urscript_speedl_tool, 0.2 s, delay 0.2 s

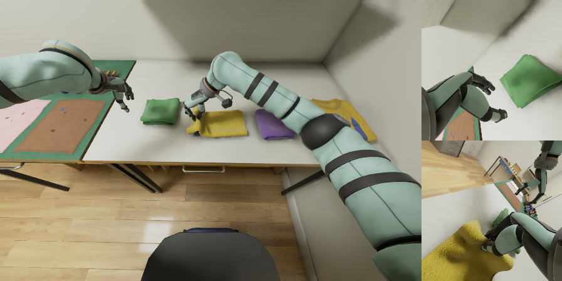R -57 391 347, -1 100 0, -100 -1 -6, 3, tips 12 26 105, 18 41 105, 3 42 105. L -278 333 362, 0 100 -1, 10 -1 -99, 46, tips 13 -10 105, 18 -68 105, 3 -69 105. Base. Head 0 41. Camera 1225, 0 84 54, 100 0 0

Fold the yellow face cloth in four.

speedl(in_tool([-0.003, -0.037, -0.035, -0.12, -0.02, 0.00]), a=5) # right
rq_move(254) # right
set_thumb([0.000, 0.000, 0.000]) # right
set_index([0.000, 0.000, 0.000]) # right
set_middle([0.000, 0.000, 0.000]) # right
speedl(in_tool([0.000, 0.000, 0.000, 0.00, 0.00, 0.00]), a=5) # left
rq_move(109) # left
set_thumb([0.000, 0.000, 0.000]) # left
set_index([0.000, 0.000, 0.000]) # left
set_middle([0.000, 0.000, 0.000]) # left
set_base([0.000, 0.000, 0.00])
set_head([0.00, 0.00])
